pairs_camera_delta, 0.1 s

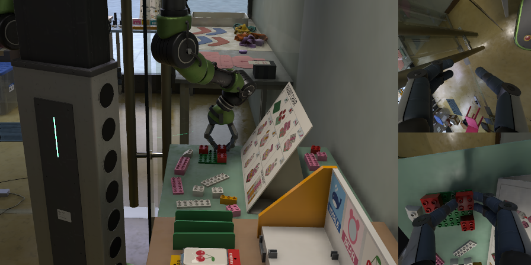R 79 48 1608, 3 93 37, 100 -1 -5, 25, tips 0 -20 144, 12 22 146, -12 22 146. L -323 -171 1703, 29 63 72, -50 74 -45, 41, tips 0 29 145, 12 -28 147, -12 -28 147. Base. Camera 1436, 2 -93 -37

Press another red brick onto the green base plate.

R: position x=+1 y=+1 z=+2 grip=-15 thumb thumb_x=+0 thumb_y=+30 thumb_z=-15 index index_x=+0 index_y=-28 index_z=-12 middle middle_x=+0 middle_y=-28 middle_z=-12 | L: rotation rx=+0.1 ry=+0.0 rz=+0.0 grip=+1 thumb thumb_x=+0 thumb_y=+0 thumb_z=+0 index index_x=+0 index_y=-1 index_z=+0 middle middle_x=+0 middle_y=-1 middle_z=+0
